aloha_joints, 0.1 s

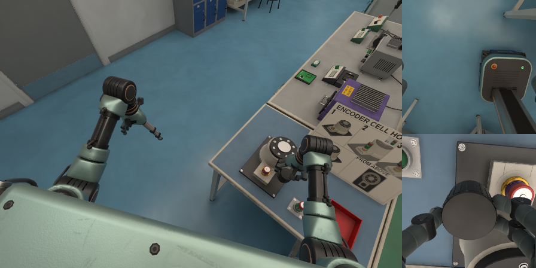R joints 12 5 84 5 -97 -70, 484 -273 930, 0 0 -100, 35 94 0, 46, tips 0 -33 145, 12 31 147, -12 30 146. L joints 12 24 105 26 -115 97, 458 346 1060, 0 -1 -100, 0 -100 1, 126, tips 0 75 145, 12 -74 147, -12 -74 147. Torso joints 915. Base. Camera 122 19 1664, 54 13 -83, 24 -97 0
[0.206, 0.418, 1.835, 0.460, -2.011, 1.690, 1.00, 0.000, 0.075, 0.145, 0.012, -0.074, 0.147, -0.012, -0.074, 0.147, 0.210, 0.093, 1.473, 0.089, -1.685, -1.219, 0.37, 0.000, -0.033, 0.145, 0.012, 0.031, 0.147, -0.012, 0.030, 0.146, 0.915, 0.000, 0.000, 0.000]

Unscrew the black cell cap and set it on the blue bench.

[0.208, 0.417, 1.830, 0.458, -2.009, 1.687, 1.00, 0.000, 0.075, 0.145, 0.012, -0.074, 0.147, -0.012, -0.074, 0.147, 0.222, 0.231, 1.376, 0.222, -1.607, -1.137, 0.24, 0.000, -0.020, 0.142, 0.012, 0.020, 0.144, -0.012, 0.020, 0.144, 0.915, 0.000, 0.000, 0.000]
